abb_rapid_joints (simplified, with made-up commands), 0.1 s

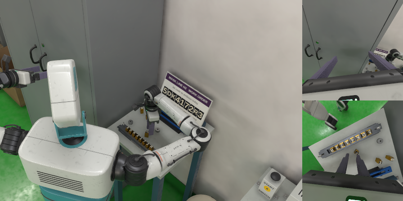R joints 81 45 -79 103 -95 96 -59, 459 -207 71, -1 0 -100, 90 44 -1, 30. L joints 31 72 30 142 92 -82 -126, 392 256 404, 85 -38 -37, -26 -90 34, 128. Torso joints 360. Base. Camera -614 -406 1405, 68 13 -72, 24 -97 5
T_ROB_R: MoveAbsJ [81.3,44.9,-79.5,102.8,-95.0,96.0,-58.8], v10, fine, tool0;
T_ROB_R: g_MoveTo 30.4;
T_ROB_L: MoveAbsJ [31.2,72.5,29.6,142.1,92.5,-81.8,-126.4], v10, fine, tool0;
T_ROB_L: g_MoveTo 128.0;
Set_torso [359.6];
Set_base [0.0,0.0,0.0];

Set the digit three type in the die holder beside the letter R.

T_ROB_R: MoveAbsJ [82.3,39.8,-80.1,94.1,-95.7,95.2,-85.8], v400, fine, tool0;
T_ROB_L: MoveAbsJ [31.2,72.4,29.6,142.1,92.5,-81.9,-126.4], v10, fine, tool0;
Set_base [-0.2,0.0,0.0];
